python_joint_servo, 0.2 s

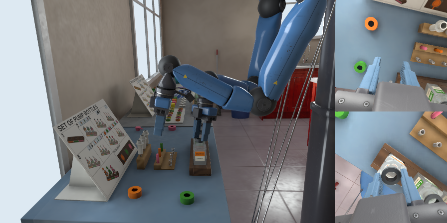R joints -44 10 99 0 -96 -1, 407 103 141, 15 15 -98, 70 -71 0, 36. L joints 0 15 104 0 -107 0, 552 215 210, 21 0 -98, 0 -100 0, 40. Torso joints 831. Base. Camera 416 1052 499, 12 -96 -26, -99 -11 -5
right.servo_j([-0.770, 0.167, 1.725, 0.005, -1.673, -0.011])
right.gripper.move(0.036)
left.servo_j([0.002, 0.267, 1.816, 0.003, -1.872, 0.001])
left.gripper.move(0.040)
torso.move(0.831)
base.move(0.000, 0.000, 0.000)

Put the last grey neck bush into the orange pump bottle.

right.servo_j([-0.772, 0.172, 1.728, 0.001, -1.686, -0.009])
right.gripper.move(0.030)
left.servo_j([0.002, 0.269, 1.814, 0.003, -1.872, 0.001])
